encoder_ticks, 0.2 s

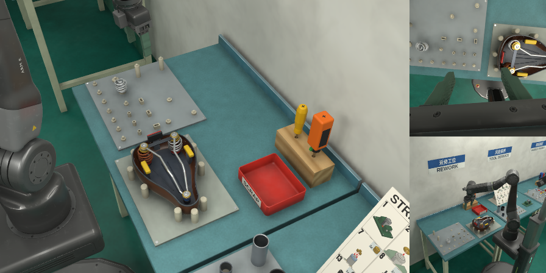R joints -42 19 90 -2 67 33, 432 232 339, 8 2 -100, 17 -99 0, 72. Torso joints 528. Base. Camera 145 -737 1002, 31 63 -72, 89 -45 -1
1575,2260,3075,2021,2810,2420,72,528,0,0,2048

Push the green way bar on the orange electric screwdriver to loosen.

1652,2253,3119,2016,2731,2274,66,528,0,0,2048
